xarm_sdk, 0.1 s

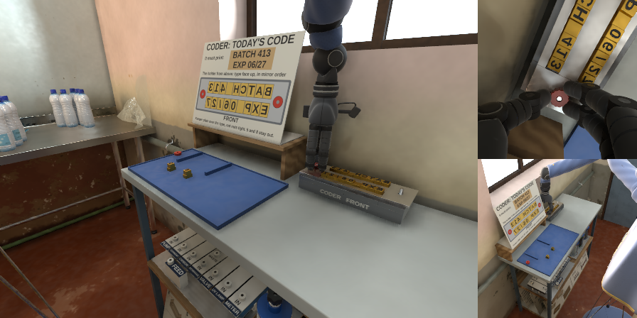R 865 -263 68, 1 0 -100, -88 -48 -1, 15, tips 0 -20 176, 15 17 177, -15 18 177. Base. Camera 313 -606 320, 58 73 -36, 78 -63 -2
arm.set_servo_cartesian([865.2, -263.4, 68.1, -179.6, 0.1, -61.5])
arm.set_gripper_position(82)
arm.move_thumb(0.0, -19.7, 176.1)
arm.move_index(15.2, 17.1, 177.4)
arm.move_middle(-15.2, 18.1, 177.5)
base.move(0.0, 0.0, 0.0)

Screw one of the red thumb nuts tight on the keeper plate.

arm.set_servo_cartesian([865.3, -264.4, 67.3, -179.6, 0.2, -85.0])
arm.set_gripper_position(0)
arm.move_thumb(0.0, -8.7, 172.1)
arm.move_index(15.2, 9.1, 174.4)
arm.move_middle(-15.2, 9.1, 174.5)
